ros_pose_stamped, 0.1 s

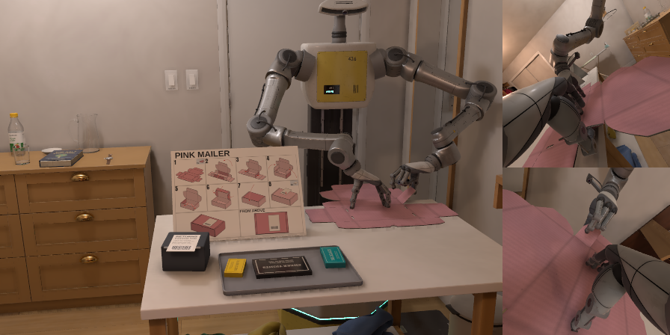R 567 6 15, 2 3 -100, -1 100 3, 104, tips 9 -12 132, 25 113 135, 7 115 135, -11 114 131. L 498 145 39, 9 -44 -89, -18 87 -45, 31, tips 14 -18 122, 16 -83 123, 7 -47 80, -11 -44 71. Base. Camera 2360 -526 633, -97 6 -25, 6 100 -2
right_pose: {position: {x: 0.5670, y: 0.0060, z: 0.0154}, orientation: {x: -0.006, y: 1.000, z: 0.015, w: 0.009}}
right_gripper: {position: 0.1037}
right_thumb: {thumb_x: 0.0086, thumb_y: -0.0118, thumb_z: 0.1318}
right_index: {index_x: 0.0248, index_y: 0.1127, index_z: 0.1347}
right_middle: {middle_x: 0.0072, middle_y: 0.1148, middle_z: 0.1346}
right_ring: {ring_x: -0.0115, ring_y: 0.1138, ring_z: 0.1311}
left_pose: {position: {x: 0.4981, y: 0.1453, z: 0.0391}, orientation: {x: -0.100, y: 0.967, z: -0.231, w: 0.024}}
left_gripper: {position: 0.0308}
left_thumb: {thumb_x: 0.0143, thumb_y: -0.0179, thumb_z: 0.1223}
left_index: {index_x: 0.0163, index_y: -0.0827, index_z: 0.1235}
left_middle: {middle_x: 0.0066, middle_y: -0.0471, middle_z: 0.0802}
left_ring: {ring_x: -0.0109, ring_y: -0.0437, ring_z: 0.0710}
base: {forward: 0.0000, left: 0.0000, turn_left: 0.000}

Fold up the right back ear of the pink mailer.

right_pose: {position: {x: 0.5629, y: 0.0030, z: 0.0044}, orientation: {x: -0.009, y: 1.000, z: -0.001, w: 0.001}}
right_gripper: {position: 0.0943}
right_thumb: {thumb_x: 0.0098, thumb_y: -0.0062, thumb_z: 0.1333}
right_middle: {middle_x: 0.0096, middle_y: 0.1036, middle_z: 0.1373}
right_ring: {ring_x: -0.0116, ring_y: 0.1145, ring_z: 0.1309}
left_pose: {position: {x: 0.4969, y: 0.1264, z: 0.0507}, orientation: {x: -0.047, y: 0.977, z: -0.205, w: 0.010}}
left_gripper: {position: 0.0289}
left_thumb: {thumb_x: 0.0144, thumb_y: -0.0194, thumb_z: 0.1218}
left_index: {index_x: 0.0162, index_y: -0.0827, index_z: 0.1228}
left_middle: {middle_x: 0.0066, middle_y: -0.0471, middle_z: 0.0801}
left_ring: {ring_x: -0.0109, ring_y: -0.0437, ring_z: 0.0711}
base: {forward: 0.0000, left: 0.0001, turn_left: 0.000}
